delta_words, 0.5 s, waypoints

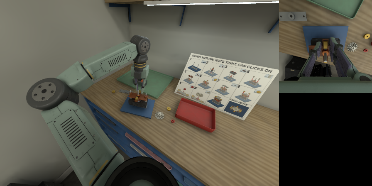R 2 361 441, 0 100 0, 96 0 -29, 24. Base. Head 3 42. Camera 1349, 0 67 74, 100 0 0

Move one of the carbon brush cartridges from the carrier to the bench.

R down 9 tipaway 0 B500500500
